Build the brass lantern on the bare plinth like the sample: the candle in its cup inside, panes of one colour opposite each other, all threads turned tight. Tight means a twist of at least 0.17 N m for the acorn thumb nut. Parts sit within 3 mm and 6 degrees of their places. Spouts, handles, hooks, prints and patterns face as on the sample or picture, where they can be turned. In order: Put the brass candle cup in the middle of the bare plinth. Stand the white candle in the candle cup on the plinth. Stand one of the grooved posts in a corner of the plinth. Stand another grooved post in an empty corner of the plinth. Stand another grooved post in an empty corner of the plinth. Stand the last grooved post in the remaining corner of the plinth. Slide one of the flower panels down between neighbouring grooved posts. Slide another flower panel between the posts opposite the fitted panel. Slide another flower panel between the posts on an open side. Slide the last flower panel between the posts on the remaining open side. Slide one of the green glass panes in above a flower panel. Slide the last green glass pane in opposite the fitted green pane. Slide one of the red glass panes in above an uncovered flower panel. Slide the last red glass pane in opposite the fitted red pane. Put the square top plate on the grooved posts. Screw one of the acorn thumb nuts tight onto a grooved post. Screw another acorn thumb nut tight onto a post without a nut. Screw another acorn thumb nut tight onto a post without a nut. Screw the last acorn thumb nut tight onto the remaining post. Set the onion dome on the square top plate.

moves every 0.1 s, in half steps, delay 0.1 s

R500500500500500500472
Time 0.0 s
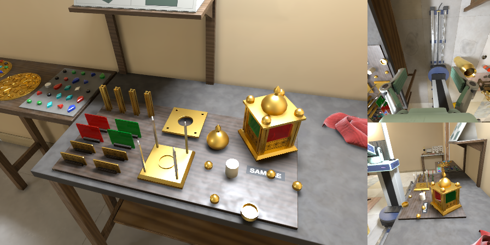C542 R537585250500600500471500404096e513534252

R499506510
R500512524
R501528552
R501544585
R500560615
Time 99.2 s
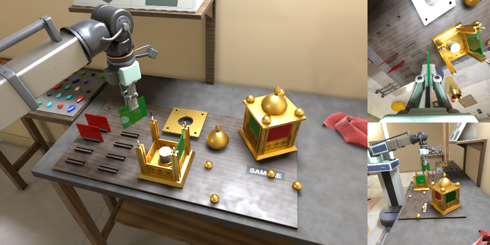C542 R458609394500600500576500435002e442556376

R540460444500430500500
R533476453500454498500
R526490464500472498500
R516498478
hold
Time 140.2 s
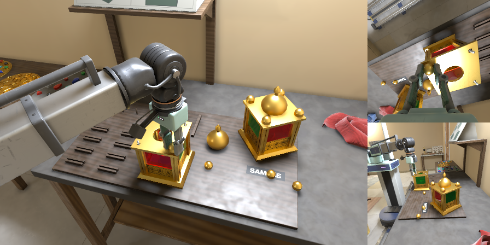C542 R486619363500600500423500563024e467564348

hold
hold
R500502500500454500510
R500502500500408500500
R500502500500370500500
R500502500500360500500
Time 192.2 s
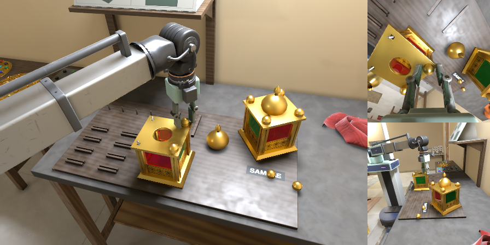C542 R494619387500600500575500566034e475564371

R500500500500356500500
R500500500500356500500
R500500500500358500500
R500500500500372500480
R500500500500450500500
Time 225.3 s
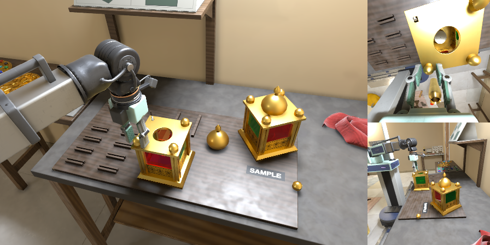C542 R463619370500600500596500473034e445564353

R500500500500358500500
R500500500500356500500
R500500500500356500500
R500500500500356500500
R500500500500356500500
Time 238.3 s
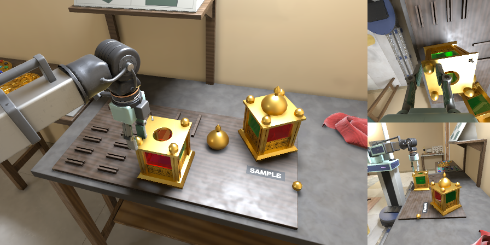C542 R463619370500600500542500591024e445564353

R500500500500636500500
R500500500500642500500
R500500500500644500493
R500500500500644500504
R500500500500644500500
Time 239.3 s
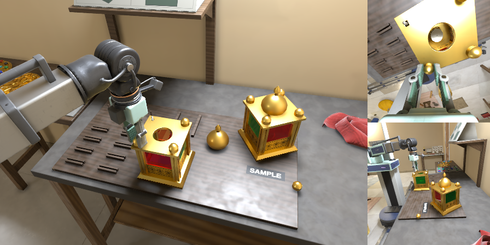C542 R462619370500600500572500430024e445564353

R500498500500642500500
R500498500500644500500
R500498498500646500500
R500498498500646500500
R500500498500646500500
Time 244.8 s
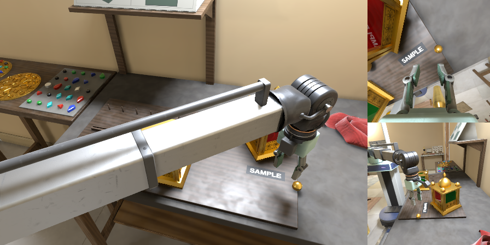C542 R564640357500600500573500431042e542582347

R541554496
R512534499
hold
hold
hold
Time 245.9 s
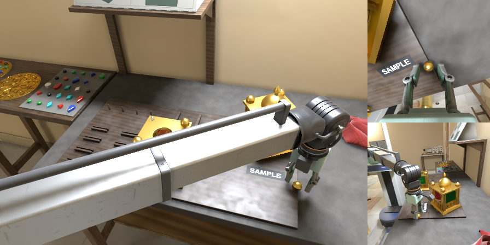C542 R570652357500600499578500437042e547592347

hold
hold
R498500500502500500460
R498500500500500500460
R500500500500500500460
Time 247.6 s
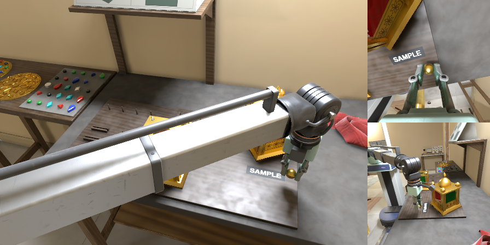C542 R561642360500600500589500455024e539584349

R360434552500376500500
R360436552500374500500
R360438552500374500500
R360438552500374500500
R360438552500374502500
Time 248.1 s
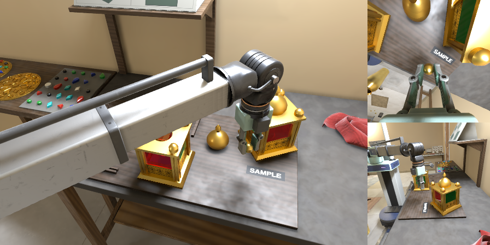C542 R533627371501600500592500540024e511571358

R360438552500374502500
R360438552500374502500
R360438552500372500500
R360438552500372500500
R358442552500374500500
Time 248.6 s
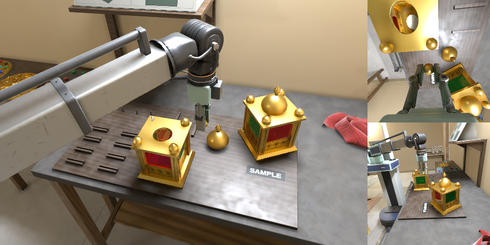C542 R500613383501600500514500599024e478557368

R360452552500380502500
R370486549500402502500
R389522541500428502500
R427546529500460502500
R462550514
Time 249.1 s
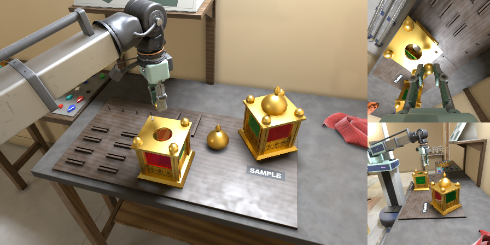C542 R473608393500600500444501583024e455556375

R487536505
hold
hold
hold
hold
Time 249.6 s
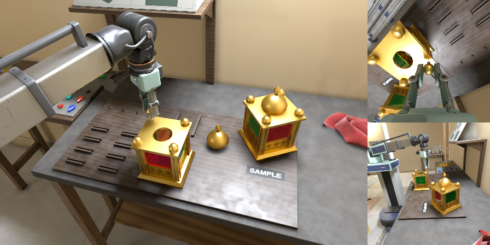C542 R470614394500600500440500580024e453560376

R500510500
R500520500
R500528500
R500528500
R500518500
hold
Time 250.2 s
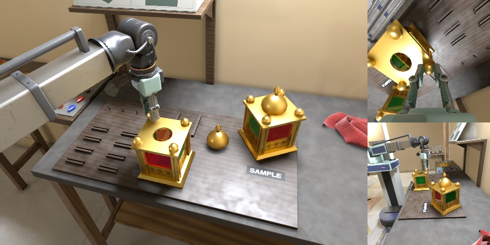C542 R470619394500600500440500580024e453563376

R500504500
R500504500500498500500
hold
hold
hold
R500504500500546500500
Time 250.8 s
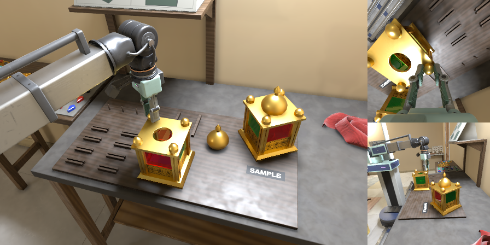C542 R470619395500600500440500580024e454563376

R500504500500594500500
R500504500500630500500
R500504500500642500500
R500504500500644500500
R500504500500644500500
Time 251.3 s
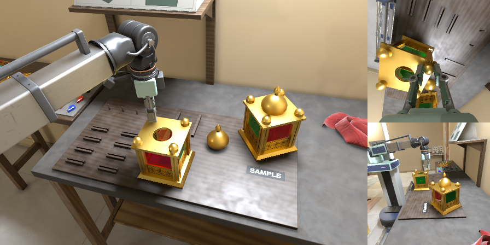C542 R470619394500600500497500600024e454563376

R500504500500644500500
R500504500500646500500
R500504500500646500500
R500504500500646500500
R500504500500644500500
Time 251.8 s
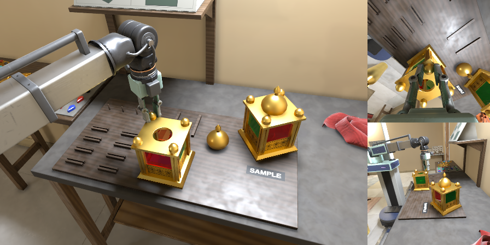C542 R470619394500600500590500544024e453564376

R500504500500644500500
R500504502500644500500
R500504502500646500500
R500504500500646500500
R500504500500646500500
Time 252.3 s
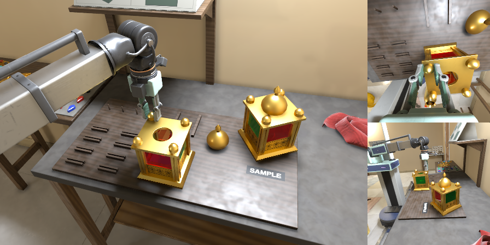C542 R470619394500600500588500453024e453564376

R502504500500644500500
R502504500500644500500
R500504500500646500500
R500504500500646500500
R500504500500646500500
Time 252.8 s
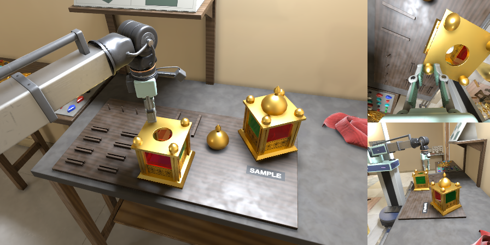C542 R470619394500600500493500400024e453564376

R500504500500644500500
R502504500500644500500
R500504500500644500500
R500504500500646500500
R500504500500646500500
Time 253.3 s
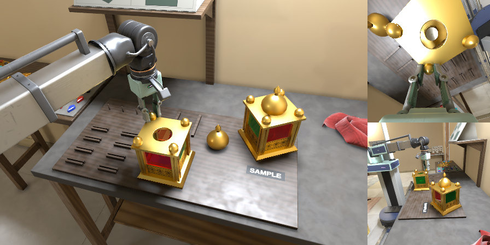C542 R470619395500600500416500446024e453564376

R500504500500646500500
R500504500500638500500
R500504500500598500500
R500504500500554500500
hold
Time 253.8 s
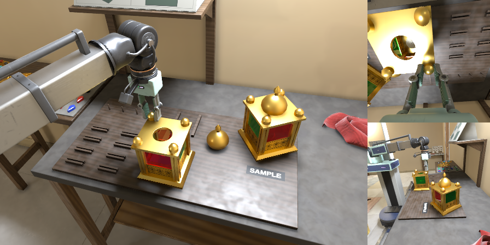C542 R470619395500600500409500541024e453564376

hold
hold
hold
R500504500500454500510
R500504500500406500500
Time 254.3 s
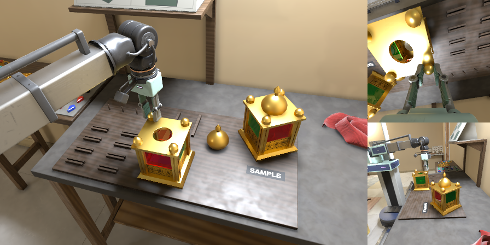C542 R470619395500600500410500544024e453564376

R500504500500370500500
R500504500500360500500
R500500500500358500500
R500500500500356500500
R500500500500356500500
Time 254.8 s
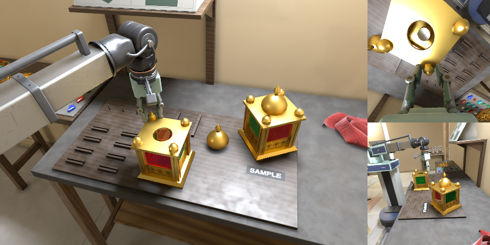C542 R470619394500600500409500459034e453564376

R500500500500356500500
R500500500500356500500
R500500500500356500500
R500500500500356500500
R500500500500356500500
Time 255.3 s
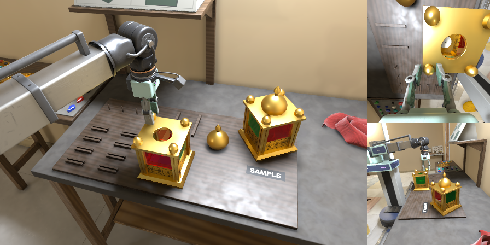C542 R470619394500600500501500400034e453564376

R500500500500358500500
R500500500500358500500
R500500500500356500500
R500500500500356500500
R500500500500356500500
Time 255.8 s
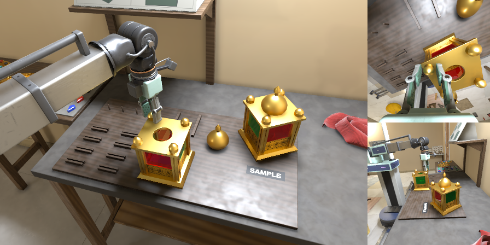C542 R470619395500600500587500451034e453564376

R500500500500356500500
R500500500500356500500
R500500500500356500500
R500500500500358498500
R500500500500358498500
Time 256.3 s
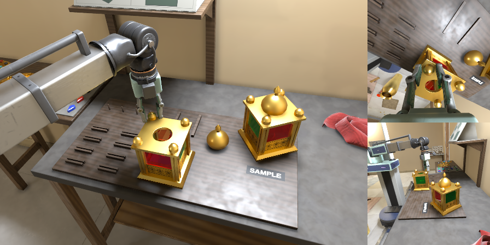C542 R470619395500600500586500551034e453564376

R500500500500356498500
R500500500500356500500
R500500500500356500500
R500500500500356500500
R500500500500356500500
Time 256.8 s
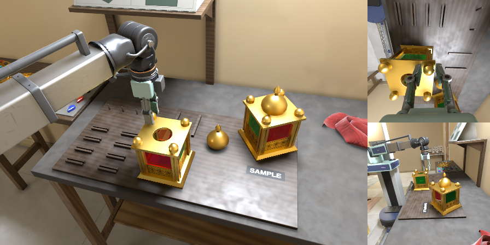C542 R470619395500600500510500599034e453564376

R500500500500372500479
R500500500500450500500
R500500500500540500500
R500500500500608500500
R500500500500634500500
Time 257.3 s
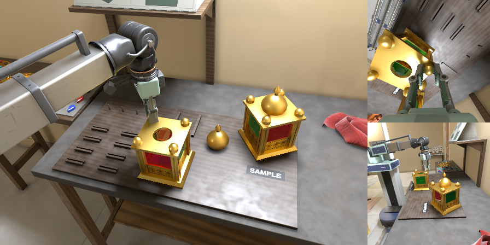C542 R470619394500600500477500597024e453564376

R500500500500642500500
R500500500500642500500
R500500500500644500500
R500500500500644500500
R500500500500644500500
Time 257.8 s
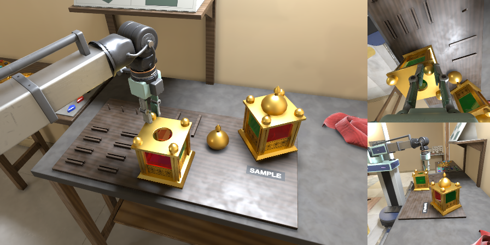C542 R470619394500600500565500576024e453564376

R500500500500644500500
R500500500500644500500
R500500500500644500500
R500500500500644500500
R500500500500644500500
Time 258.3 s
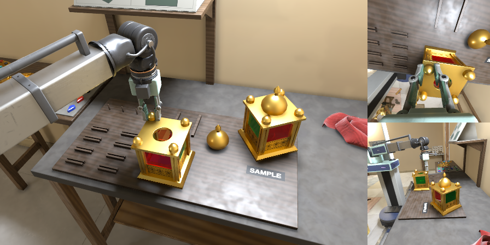C542 R470619394500600500596500472024e453564376

R500500500500644500500
R500500500500644500500
R500500500500644500500
R500500500500644500500
R500500500500642500500
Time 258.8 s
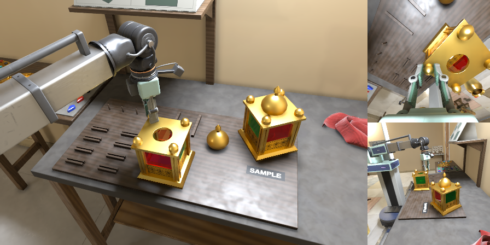C542 R470619394500600500523500403024e453564376

R500500500500642500500
R500500500500644500500
R500500500500644500500
R500500500500644500500
R500500500500644500500
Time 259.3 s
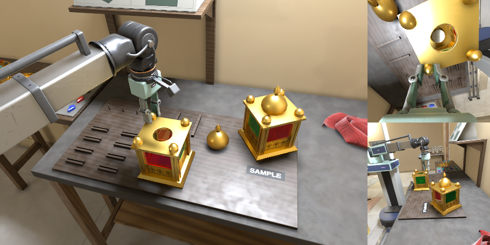C542 R470619394500600500428500431024e453564376

R500498500500644500500
R500498500500644500500
R500498500500644500500
R500498500500636500500
R500498500500598500500
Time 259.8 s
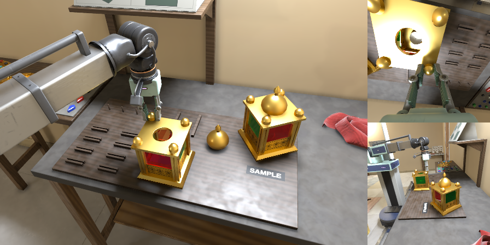C542 R470619394500600500404500527024e453564376

hold
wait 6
R500496500
hold
hold
R500496500500454500510
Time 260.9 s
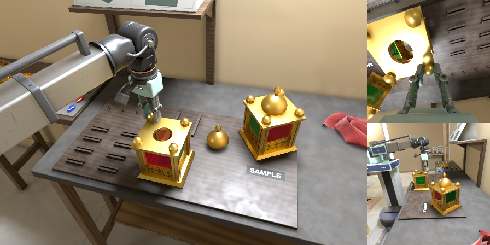C542 R470619394500600500412500548024e453564376

R500496500500408500500
R500496500500372500500
R500496500500360500500
R500500500500356500500
R500502500500356500500
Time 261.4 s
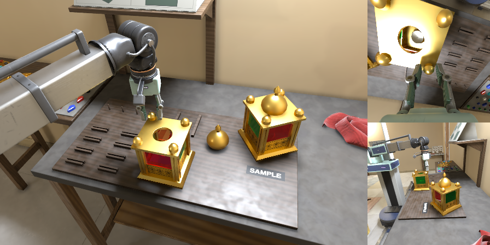C542 R470619395500600500402500479034e453564376

R500500500500356500500
R500500500500356500500
R500500500500356500500
R500500500500356500500
R500500500500358500500
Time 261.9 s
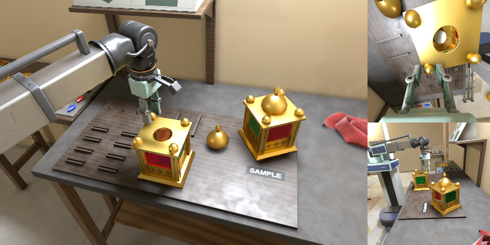C542 R470619395500600500460500408034e453564376

R500500500500358500500
R500500500500356500500
R500500500500356500500
R500500500500356500500
R500500500500356500500
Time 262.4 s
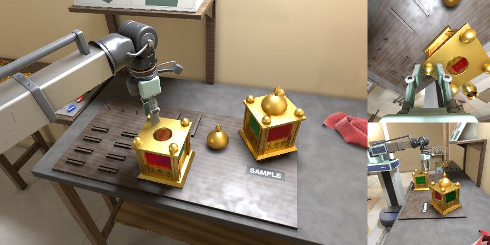C542 R470619395500600500567500426034e453564376

R500500500500356500500
R500500500500356500500
R500500500500358500500
R500500500500358500500
R500500500500356500500
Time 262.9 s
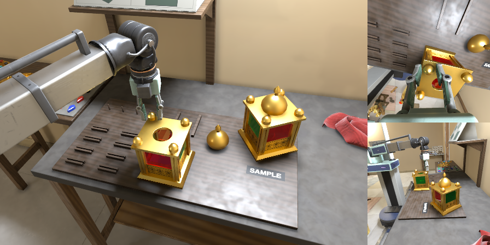C542 R470619395500600500599500511034e454564376

R500500500500356498500
R500500500500356498500
R500500500500356500500
R500500500500356500500
R500500500500356500500
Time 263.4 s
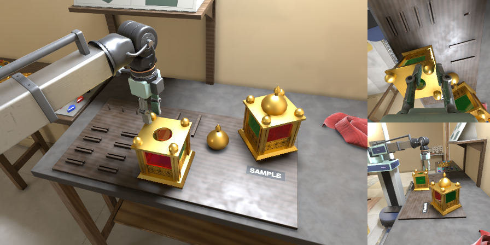C542 R470619395500600500540500592034e453564376

R500500500500358500500
R500500500500372500479
R500500500500450500500
R500500500500538500500
R500500500500608500500
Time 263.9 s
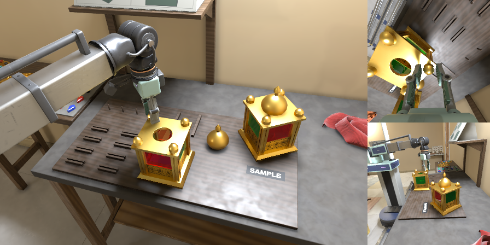C542 R470619395500600500455500589028e453564376

R500500500500634500500
R500500500500642500500
R500500500500642500500
R500500500500644500500
R500500500500644500500
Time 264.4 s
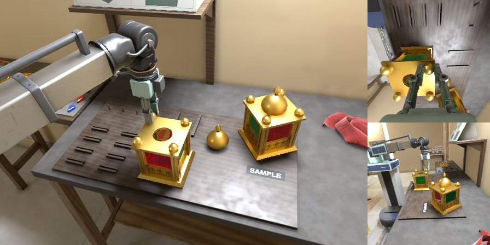C542 R470619394500600500547500588024e453564376

R500500500500644500500
R500500500500644500500
R500500500500644500500
R500500500500644500500
R500500502500644500500
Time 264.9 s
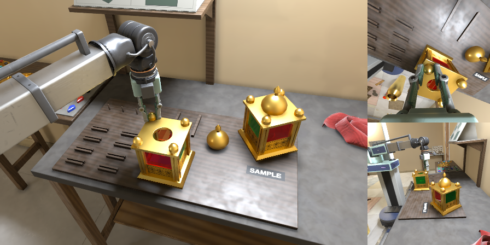C542 R470619394500600500600500503024e453564376

R500500502500644500500
R500500500500644500500
R500500500500644500500
R500500500500644500500
R500500500500644500500
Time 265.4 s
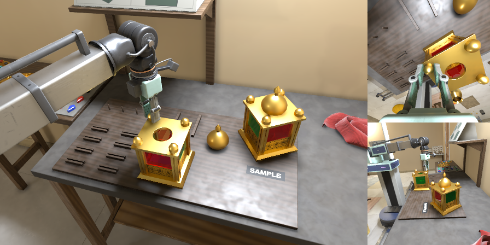C542 R470619394500600500552500415024e453564376

R500500500500642500500
R500500500500642500500
R500500500500644500500
R500500500500644500500
R500500500500644500500
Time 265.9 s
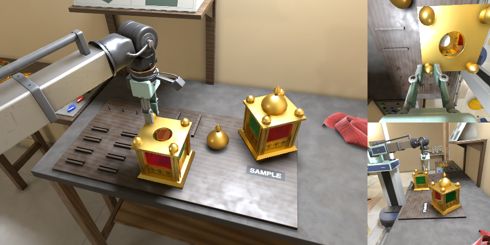C542 R470619394500600500453500412024e453564376

R500500500500644500500
R500500500500644500500
R500498500500644500500
R500498500500644500500
R500498500500636500500
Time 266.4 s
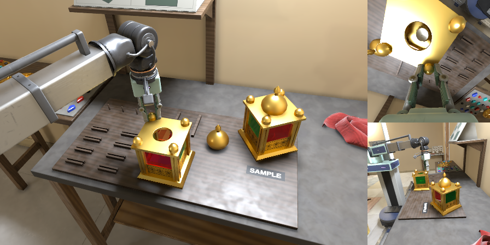C542 R470619395500600500401500486024e453564376

R500498500500596500500
R500498500500552500500
hold
hold
hold
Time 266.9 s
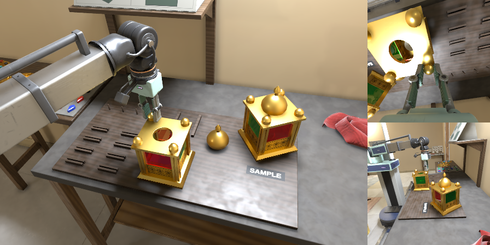C542 R470619395500600500412500548024e453564376

hold
R500498500500454500510
R500498500500408500500
R500498500500370500500
R500500500500360500500
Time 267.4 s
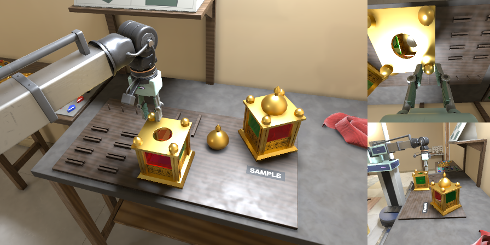C542 R470619395500600500400500510034e453564376

R500502500500356500500
R500500500500356500500
R500500500500356500500
R500500500500358500500
R500500500500358500500
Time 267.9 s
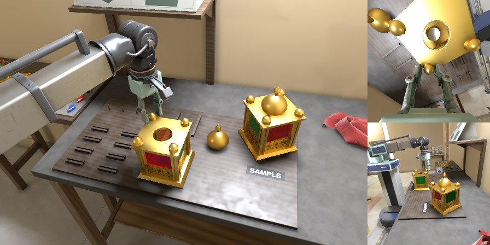C542 R470619395500600500434500425034e453564376

R500500500500356500500
R500500500500356500500
R500500500500356500500
R500500500500356500500
R500500500500356500500
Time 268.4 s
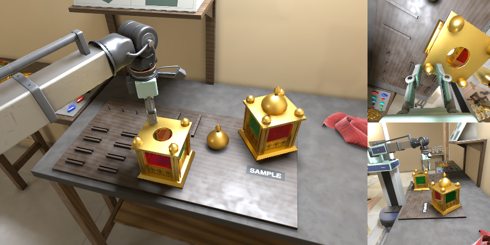C542 R470619395500600500541500409034e453564376

R500500500500356500500
R500500500500358500500
R500500500500358500500
R500500500500356498500
R500500500500356498500
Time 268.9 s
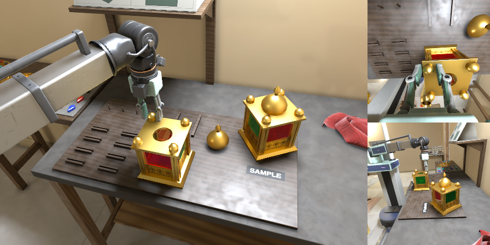C542 R470619395499600500598501479034e454564376

R500500500500356498500
R500500500500356500500
R500500500500356500500
R500500500500356500500
R500500500500356500500
